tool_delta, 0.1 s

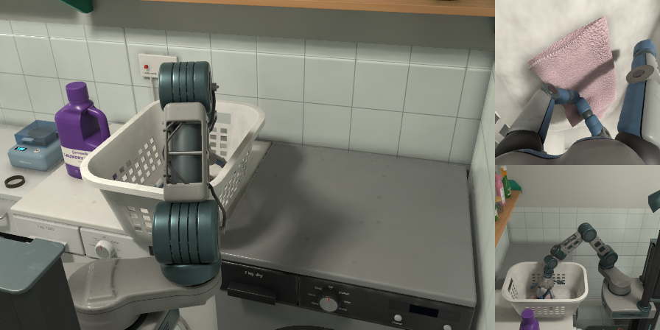R -173 774 1213, -14 95 28, -42 -31 85, 0, tips 0 -8 153, 118 0 143, 0 7 151, -118 0 143. Camera 811, -2 51 86, 100 3 0

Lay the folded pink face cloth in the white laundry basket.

R502495507500500500515t500491504i506500495m500509505r494500495
